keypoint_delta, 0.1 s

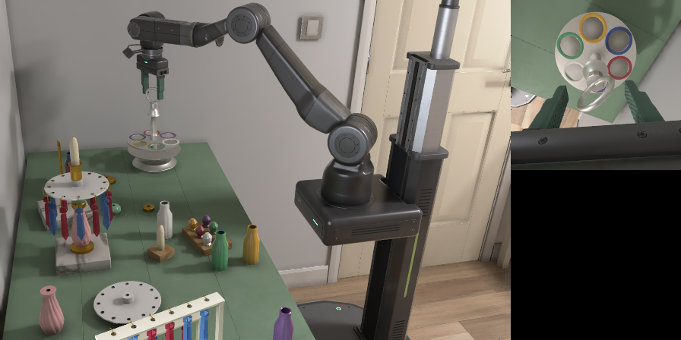R -303 607 1840, 0 100 0, -72 0 69, 68. Base. Camera 867, 2 43 90, 100 -6 0

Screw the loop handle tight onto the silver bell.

R500501500520500533480500468 B500500500
